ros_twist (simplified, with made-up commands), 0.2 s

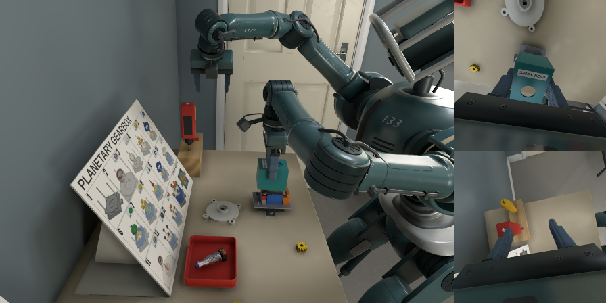R 526 -198 285, -5 -50 -87, -100 8 1, 70. L 378 -8 121, 0 0 -100, -11 -99 0, 58. Base. Camera 577 743 576, -9 -88 -47, -100 9 3

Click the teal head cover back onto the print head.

right_twist: {linear: {x: 0.000, y: 0.000, z: 0.000}, angular: {x: 0.00, y: 0.00, z: 0.00}}
right_gripper: {position: 0.070}
left_twist: {linear: {x: -0.001, y: 0.001, z: -0.089}, angular: {x: 0.00, y: 0.00, z: 0.00}}
left_gripper: {position: 0.049}
cmd_vel: {linear: {x: 0.000, y: 0.000}, angular: {z: 0.00}}
